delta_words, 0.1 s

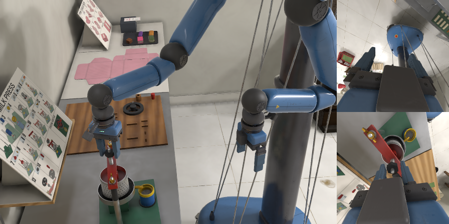R -240 848 1013, 0 100 0, 96 0 -28, 42. L 220 870 983, 0 100 0, -39 0 92, 94. Base. Camera 1115, -3 57 82, 100 5 0

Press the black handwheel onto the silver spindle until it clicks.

R left 1 up 4 tipaway 0 L right 0 B500500500
